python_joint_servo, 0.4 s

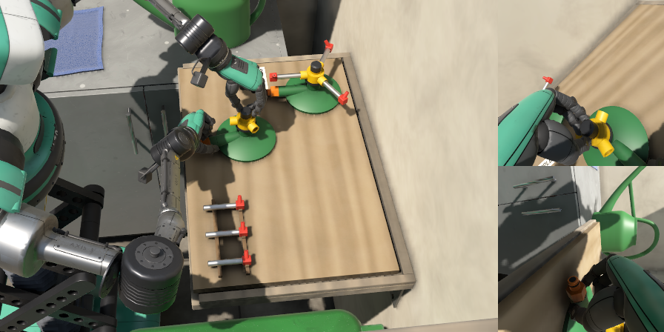R joints 89 23 -105 112 38 -32 -6, 415 144 38, 63 21 -75, -32 95 0, 9, tips 16 32 123, 15 68 125, 6 45 62, -10 43 56, -22 42 51. L joints 78 63 -72 123 55 -73 54, 493 177 116, 0 0 -100, -99 12 0, 10, tips 14 -36 123, 25 -67 125, 7 -56 124, -10 -41 57, -22 -41 52. Torso joints 263. Base. Camera 436 -788 1191, 4 60 -80, 100 -6 1
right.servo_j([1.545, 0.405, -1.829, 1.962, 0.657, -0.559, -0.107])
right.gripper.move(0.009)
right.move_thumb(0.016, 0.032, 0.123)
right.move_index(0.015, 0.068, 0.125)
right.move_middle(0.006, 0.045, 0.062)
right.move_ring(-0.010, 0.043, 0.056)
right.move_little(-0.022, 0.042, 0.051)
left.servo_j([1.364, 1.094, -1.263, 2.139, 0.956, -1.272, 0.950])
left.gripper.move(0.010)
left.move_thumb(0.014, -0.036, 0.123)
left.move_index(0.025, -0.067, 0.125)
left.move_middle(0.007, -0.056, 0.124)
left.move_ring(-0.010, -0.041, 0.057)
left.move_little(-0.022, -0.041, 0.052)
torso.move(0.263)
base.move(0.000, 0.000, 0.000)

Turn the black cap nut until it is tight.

right.servo_j([1.545, 0.405, -1.830, 1.961, 0.658, -0.557, -0.109])
right.gripper.move(0.000)
right.move_thumb(0.016, 0.049, 0.117)
right.move_index(0.018, 0.051, 0.120)
right.move_middle(0.006, 0.045, 0.063)
right.move_ring(-0.011, 0.043, 0.056)
left.servo_j([1.348, 1.150, -1.232, 2.069, 1.205, -1.074, 0.462])
left.gripper.move(0.001)
left.move_thumb(0.021, -0.071, 0.105)
left.move_index(0.020, -0.043, 0.116)
left.move_middle(0.005, -0.041, 0.117)
left.move_ring(-0.010, -0.043, 0.056)
left.move_little(-0.021, -0.041, 0.051)
